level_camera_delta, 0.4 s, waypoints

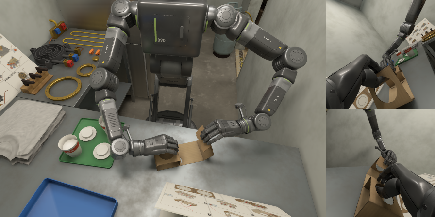R 30 705 380, 61 78 12, 77 -62 16, 15, tips 15 31 125, 21 62 125, 4 62 125, -13 63 122, -28 65 109. L 165 648 400, -73 66 -16, 65 75 13, 0, tips 15 -39 124, 19 -52 125, 4 -52 125, -13 -53 122, -29 -57 109. Base. Camera 763, 0 76 65, 100 0 0

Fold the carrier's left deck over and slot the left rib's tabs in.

R499506501500500502497t500500500i500500500m501494500r500500500l500500500 L503500499501499500500t502484494i500509497m500505498r501503499l500502500
